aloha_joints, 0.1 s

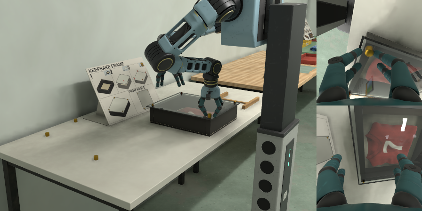R joints 65 21 -87 68 78 -82 -132, 489 -99 972, -16 0 -99, -99 0 16, 112, tips 18 -66 131, 19 66 131, -19 66 131, -19 -66 131. L joints 46 28 -111 121 28 -72 -52, 197 19 906, 7 -16 -98, 94 35 1, 22, tips 14 16 132, 19 -22 132, -19 -26 131, -19 26 131. Torso joints 893. Base. Camera -553 1505 1446, 55 -78 -30, -82 -57 0
[0.810, 0.494, -1.946, 2.116, 0.482, -1.262, -0.907, 0.20, 0.014, 0.016, 0.132, 0.019, -0.022, 0.132, -0.019, -0.026, 0.131, -0.019, 0.026, 0.131, 1.141, 0.358, -1.521, 1.195, 1.353, -1.437, -2.301, 1.00, 0.018, -0.066, 0.131, 0.019, 0.066, 0.131, -0.019, 0.066, 0.131, -0.019, -0.066, 0.131, 0.893, 0.000, 0.000, 0.000]

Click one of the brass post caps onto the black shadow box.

[0.810, 0.495, -1.945, 2.113, 0.483, -1.257, -0.909, 0.16, 0.016, 0.019, 0.132, 0.019, -0.015, 0.132, -0.019, -0.026, 0.132, -0.019, 0.026, 0.131, 1.141, 0.357, -1.520, 1.192, 1.354, -1.437, -2.303, 1.00, 0.018, -0.066, 0.131, 0.019, 0.066, 0.131, -0.019, 0.066, 0.132, -0.019, -0.066, 0.131, 0.893, 0.000, 0.000, 0.000]
